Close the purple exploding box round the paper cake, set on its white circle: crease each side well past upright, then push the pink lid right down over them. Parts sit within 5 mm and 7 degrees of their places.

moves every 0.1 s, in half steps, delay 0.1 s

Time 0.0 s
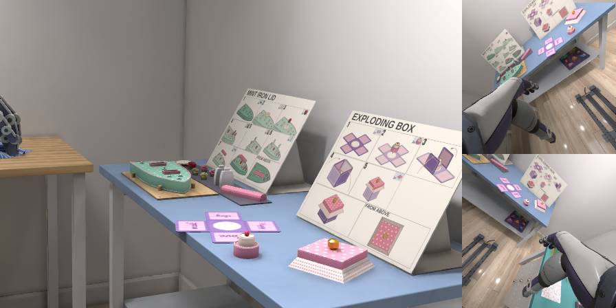C511 R409542463500600500590500543096t515488623i521606624m504606625r487607622l472604602e365542388 L366555580500600500410500457096t515512623i521394624m504394625r487393622l472396602e280547605

hold
B502500500
B507500500
B515500500
B523500500
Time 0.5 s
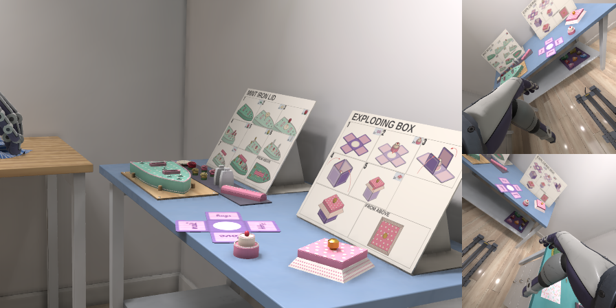C511 R410542463500600500590500543096t515488623i521606624m504606625r487607622l472604602e366542388 L367554580500600500410500457096t515512623i521394624m504394625r487393622l472396602e281547605

B531500500
B537500500
B544500499
B550500499
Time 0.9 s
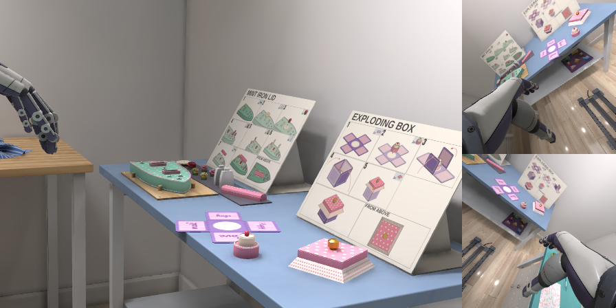C511 R423542469500600500590500543096t515488623i521606624m504606625r487607622l472604602e377542393 L379554586500600500410500457096t515512623i521394624m504394625r487393622l472396602e292547610

B556500500
B560500500
B565500500
B568500499
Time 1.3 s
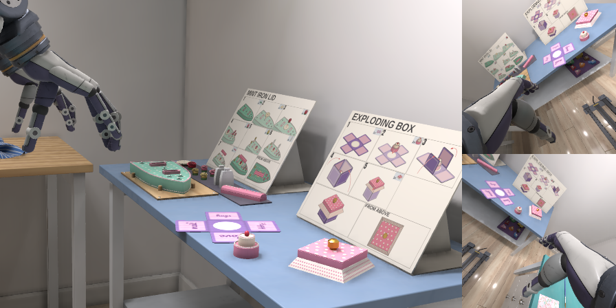C511 R445542479500600500590500543096t515488623i521606624m504606625r487607622l472604602e398542403 L401554597500600500410500457096t515512623i521394624m504394625r487393622l472396602e313547620

B570500499
B573500499
B573500500
B575500500
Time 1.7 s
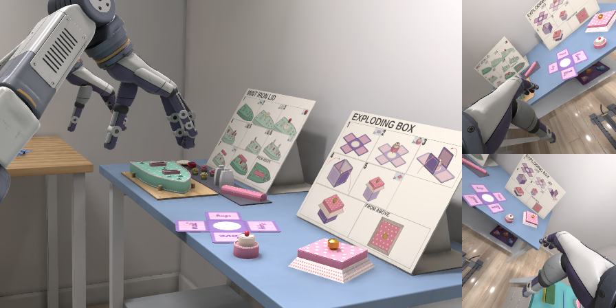C511 R472542492500600500590500543096t515488623i521606624m504606625r487607622l472604602e424542415 L429555609500600500410500457096t515512623i521394624m504394625r487393622l472396602e340547633

B574500500
B572500499
B570500499
B567500499
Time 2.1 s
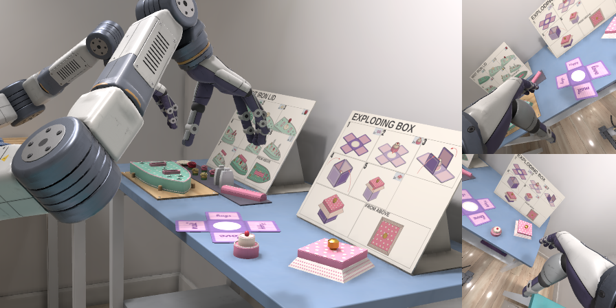C511 R500542505500600500590500543096t515488623i521606624m504606625r487607622l472604602e452542429 L457555623500600500410500457096t515512623i521394624m504394625r487393622l472396602e368547646

B564500500
B559501500
B555501500
B549500499
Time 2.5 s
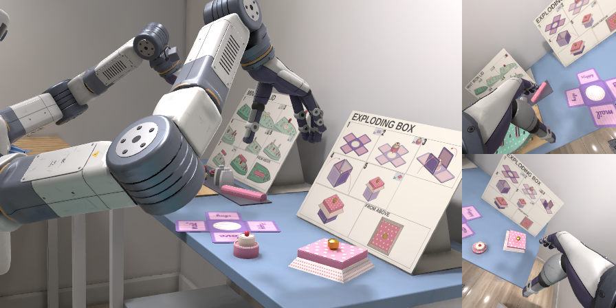C511 R524542517500600500590500543096t515488623i521606624m504606625r487607622l472604602e477542441 L481555634500600500410500457096t515512623i521394624m504394625r487393622l472396602e393547658

B542500499
B536500500
B529500500
B522500500
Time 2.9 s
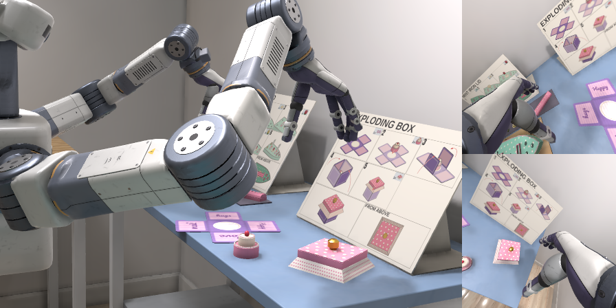C511 R540542524500600500591500543096t515488623i521606624m504606625r487607622l472604602e493542448 L497555641500600500410500457096t515512623i521394624m504394625r487393622l472396602e410547666

B514500500
hold
hold
hold
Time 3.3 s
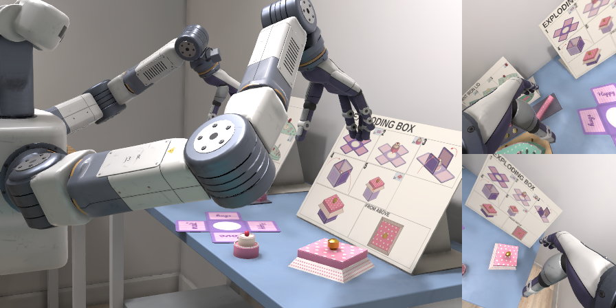C511 R544542526500600500591500542096t515488623i521606624m504606625r487607622l472604602e500542451 L501555644500600500410500457096t515512623i521394624m504394625r487393622l472396602e416547669

hold
hold
hold
Rt511507502i500505498m500502500
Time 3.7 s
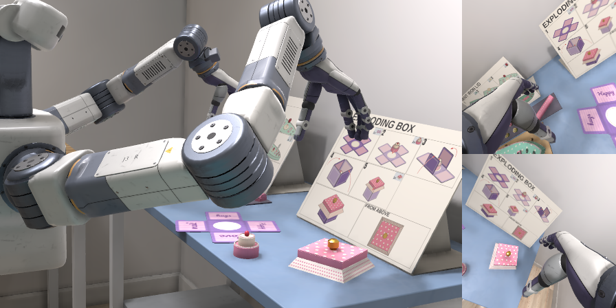C511 R544542526500600500591500542096t515488623i521606624m504606625r487607622l472604602e499542451 L501555643500600500410500457096t515512623i521394624m504394625r487393622l472396602e416547669

Rt543533499i502515493m500510498r500506498l499501499
Rt560563483i504530481m500524494r498514495l496506496
Rt547586463i505529479m500538482r496528485l492513489
Rt503588452i504525478m500535480r496530480l490515487
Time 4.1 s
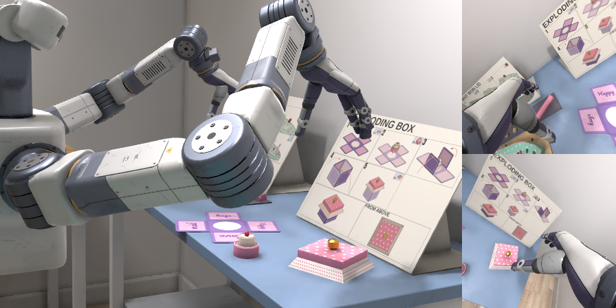C511 R544542526500600500591500542081t567528618i524626614m504623622r487616619l470606601e499542451 L501555643500600500410500457096t515512623i521394624m504394625r487393622l472396602e416547669

Rt484558466m501518488l492513487
Rt482526486i501504496m501507493r499507494
Rt489506499i498493507m500499501l498505495
Rt495491508i491465526m499467518r500484511l498501498
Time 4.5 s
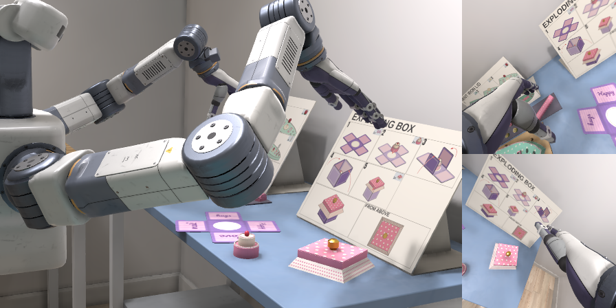C511 R544542526500600500591500542031t562600576i527643598m505649606r483641602l462619591e499542451 L501555643500600500410500457096t515512623i521394624m504394625r487393622l472396602e416547669

Rt489477512i491434529m499417511r503435516l503469514
Rt480462509i494424519m501402477r506405486l512430504
Rt468455498i498441505m503428455r506420454l516424475
Rt473464493m502472461r504461450l511450459
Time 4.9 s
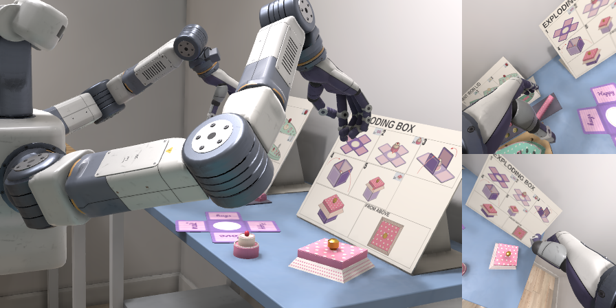C511 R544542526500600500591500542000t544574589i517572629m505557606r488559608l471570602e499542451 L501555643500600500410500457096t515512623i521394624m504394625r487393622l472396602e416547669

Rt484479494i500485497l506484469
Rt492492496m500498493r500500492l504499489
Rt496497498i500494498m500500495r500500497l501500495
Rl500500496 Lt511493502i500495498m500498500
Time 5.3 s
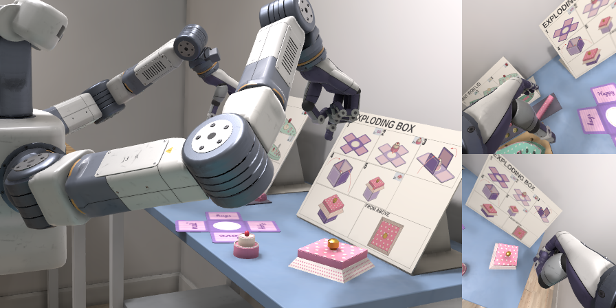C511 R544542526500600500591500542000t523546581i517550625m506543577r490540567l478538564e499542451 L501555643500600500410500457096t515512623i521394624m504394625r487393622l472396602e416547669

Rl500501496 Lt543468499i502485493m500490498r499495498l499499499
Lt559437483i504470481m500476494r498486495l496494496
Lt546414463i505471479m500461483r496472485l492487489
Lt503412452i504475478m500465480r496470480l490485487
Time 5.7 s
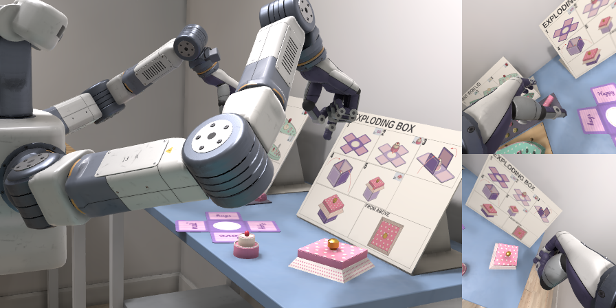C511 R544542526500600500591500542000t521544580i517548624m506544575r490540566l478539559e499542451 L501555643500600500410500457082t566472618i524374613m504377622r486384618l470394601e416547669

Lt485442465m500482487l492487487
Lt481471481i501496496m500492491r499493494
Lt491493496i498507508m501500500r500500501l498495495
Lt496509507i492535526m500533518r500514510l498499498
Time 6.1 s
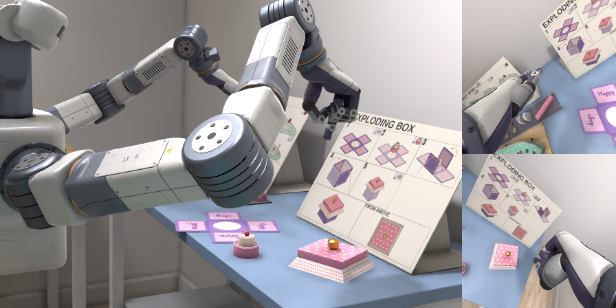C511 R544542526500600500591500542000t521544580i517548624m506544575r490540566l478539559e499542451 L501555643500600500410500457031t561399575i527357598m504350605r483359601l462381591e416547669

Lt491525513i491566529m500584512r503564516l503531514
Lt480539511i493576519m501599479r506595486l512570504
Lt468546498i498559505m502571456r507581454l516576475
Lt472535493i499531497m502529461r504540450l510550459
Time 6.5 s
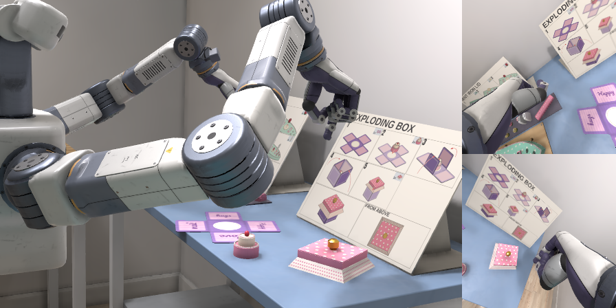C511 R544542526500600500591500542000t521544580i517548624m506544575r490540566l478539559e499542451 L501555643500600500410500457000t545427588i517428629m505443606r488440609l471430602e416547669

Lt483521494i500511498m501506484l506516469
Lt493507498m501502493r500500492l504501489
Lt497503499i501506498m500500495r500500497l502500495
R495504507502506502500 L503502495498498500500m500500495l501499496
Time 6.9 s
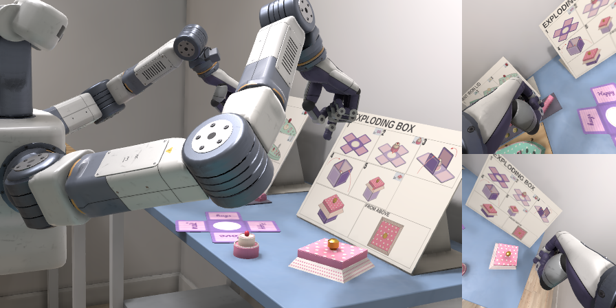C511 R544542526500600500591500542000t521544580i517548624m506544575r490540566l478539559e499542451 L501555643500600500410500457000t523454582i517447626m506457578r490460567l478462564e416547669

R488508514505514503500 L507506491498496500500
R480516528507526505500 L512514484496492503500i500498501m500500499l500500498
R474524537509536507500 L517520479494488503500i500498501
R465530548512546510500 L522524474492484503500
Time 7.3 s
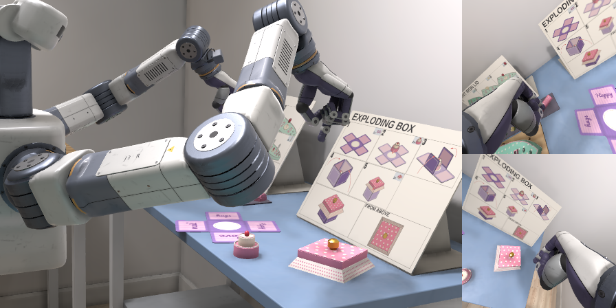C511 R541544530498600504595501531000t521544580i517548624m506544575r490540566l478539559e500541452 L502556641499600498411498454000t521456581i518453624m506456574r490460566l478461560e417548668

R461534555514552512500 L525526469492484503500
R457536560514556512500e511478541 L527526467490482504500
R457536560514556512500e505464540 L527528465491482506500
R455534558516558512500e499452541 L527528465491482506500
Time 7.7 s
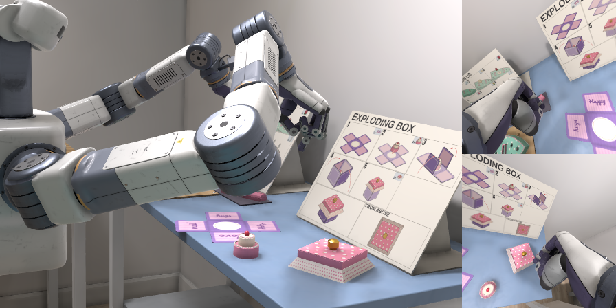C511 R533551541494599515600507497000t521544580i517548624m506544575r490540566l478539559e503539459 L507561635497600492417493444000t521456581i518452625m506456574r490460566l478462559e424548665

R455534558516558512500e495448545 L527528465490482504500
R455536558516558512500e492446550 L527528467490482504500
R455536560516558513500e491444556 L527530467492482503500
R455536560516558513500e490448560 L527530467493482505500
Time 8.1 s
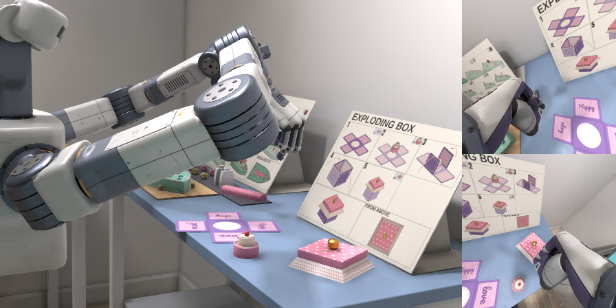C511 R524558553495596528590516460000t521544580i517548624m506544575r490540566l478539559e502530468 L513567628495599485425486435000t521456581i518452625m506456574r490460566l478462559e431550660

R455538558516558512500e495464566 L527530467490482504500
R455538558516556512500e493470568 L527530469490482504500
R455538558516556512500e493472568 L527530469490482504500
R455538558516558513500e493480570 L525532469490482504500
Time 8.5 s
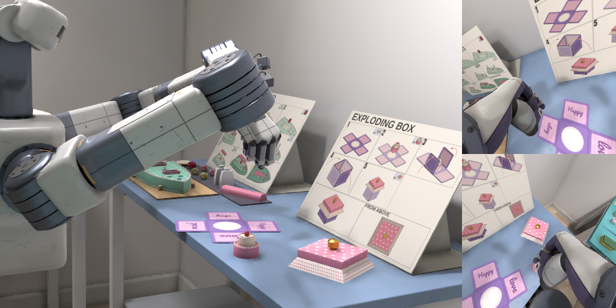C511 R516566566501592539567529431000t521544580i517548624m506544575r490540566l478539559e501521481 L518573621494598479434480427000t521456581i518452625m506456574r490460566l478462559e437551655

R455540558514558514500 L526534471492482503500
R457540558516556512500 L526538473493482505500
R457542558516556512500 L526538475491482506500
R457544558516558512500 L525540480490482504500
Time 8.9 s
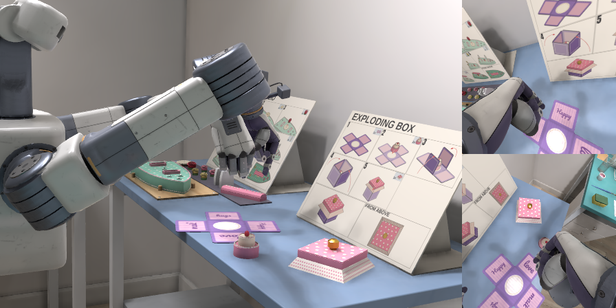C511 R507573578510588547533541415000t521544580i517548624m506544575r490540566l478539559e500519495 L523580615494596472445474421000t521456581i518452625m506456574r490460566l478462559e443554650

R455546558516558513500 L523542482490482504500
R459550556516556512500 L522544488490482504500
R462554551516556512500 L523548490490482504500
R467560546516556512500 L521548494492482503500e512518486
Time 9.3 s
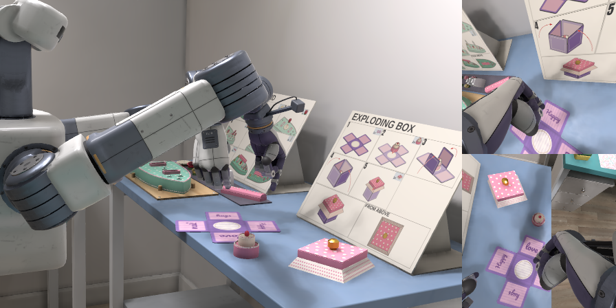C511 R499583589523584550495552415000t521544580i517548624m506544575r490540566l478539559e500522508 L528588612496594465456467417000t521456581i518452625m506456574r490460566l478462559e448558645

R470566541516556512500e509538541 L519548495492482503500
R477566532514552512500e511538529 L516542497492484503500
R484560523514546510500 L514540500492486503500
R490548516512536508500 L512532500494488503500
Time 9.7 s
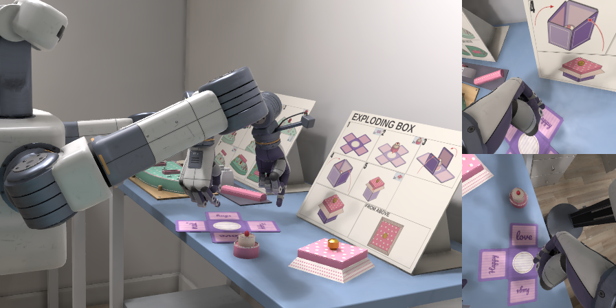C511 R494595597535581547461558428000t521544580i517548624m506544575r490540566l478539559e501528517 L531597611497592460467461414000t521456581i518452625m506456574r490460566l478462559e450562642

R492538512509526507500 L510524498496490503500
R495526509505518505500 L506516499496494501500
R497518507502512502500 L504510499498496500500
R498510502502506502500
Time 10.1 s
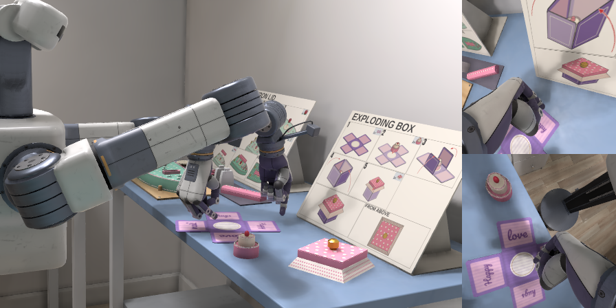C511 R493602599540580545447560439000t521544580i517548624m506544575r490540566l478539559e502533519 L533602610499590457472458414000t521456581i518452625m506456574r490460566l478462559e451565640

R500502500502502500500
L500500500
hold
hold
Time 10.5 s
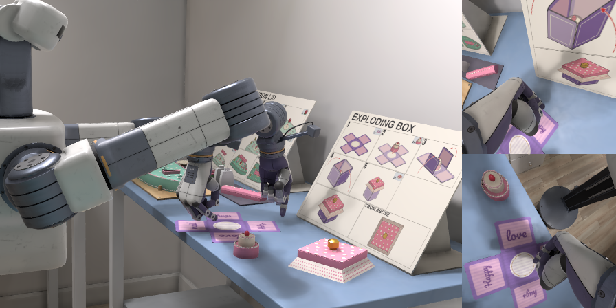C511 R493603599541580545446560441000t521544580i517548624m506544575r490540566l478539559e503533519 L533602610499590457473458413000t521456581i518452625m506456574r490460566l478462559e451565640

hold
R500510498 L500506498
R499522496 L499510496
R499528496 L499514496
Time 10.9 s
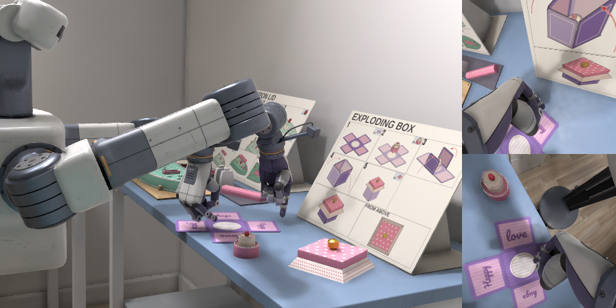C511 R493605599541580545446560441000t521544580i517548624m506544575r490540566l478539559e503534519 L533603610499590457473458413000t521456581i518452625m506456574r490460566l478462559e451566640

R500524498 L500514498
R500518500
R500516500
R502514500
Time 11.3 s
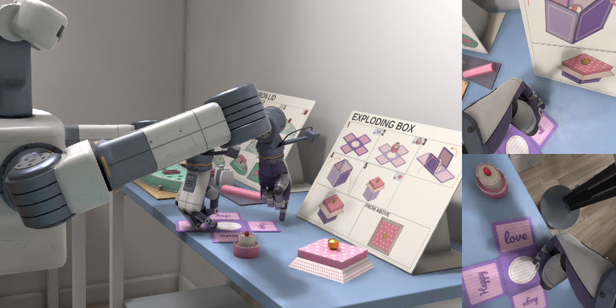C511 R493608599541580545446561441000t521544580i518543623m506544575r490540566l478539559e503535519 L533605610499590457473458413000t521456581i518452625m506456574r490460566l478462559e451567640

L502502500
Ri499508503
Ri498509504
Ri498510504
R504506501i498511504 L502502502
R504504501i498512504 L502506502
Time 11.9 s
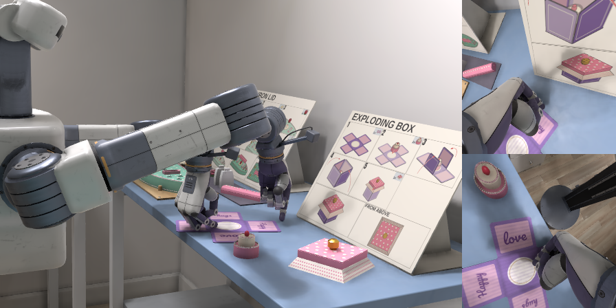C511 R493609598541580545446561441000t521544580i518541622m506543574r490540566l478539559e504536519 L533605609499590457473458413000t521456581i518452625m506456574r490460566l478462559e451567640

L502512502
R502506500i498510503 L500520502
Ri498510503 L498518500
Ri498511503 L494512501
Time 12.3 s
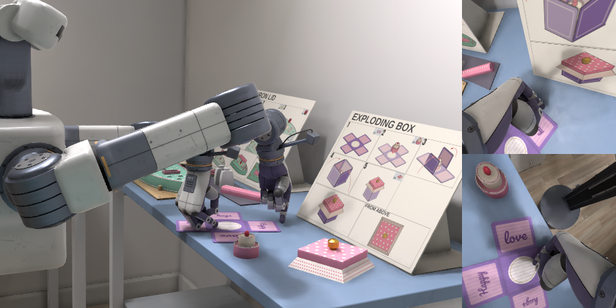C511 R493608599541579545447561441000t521543581i518542622m506544574r490540566l478539559e503535519 L533607610499590457473458413000t521456581i518452625m506456574r490460566l478462559e451568640

Ri498512504 L490506500
Ri498513504 L488504498i499498501
L488500500i499497501
Ri497516504 L494494499i499496501
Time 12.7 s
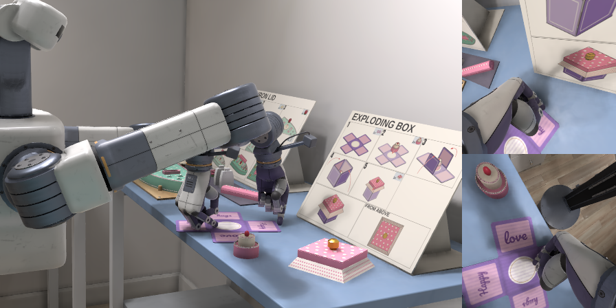C511 R493608599541579545447561441000t521543580i518542623m506544574r490540566l478539559e503535519 L532608610499590457473458413000t521456581i518454624m506456574r490460566l478462559e450569642

L494486501i499497501
Ri497516504 L496476501
L492466501
Ri497516504 L486458500
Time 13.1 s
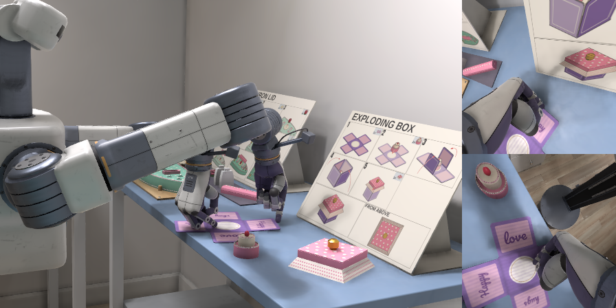C511 R493608599541579545447561441000t521544580i518544623m506544574r490540566l478539559e503535519 L531605610499590457473458413000t521456581i517450625m506456574r490460566l478462559e450568642

Ri497517504 L476450500i499501500e490472516
Re500504502 L465448500i500502499e484468523
L478462502i500503499e490458514
Ri497518504 L514490502e505472491
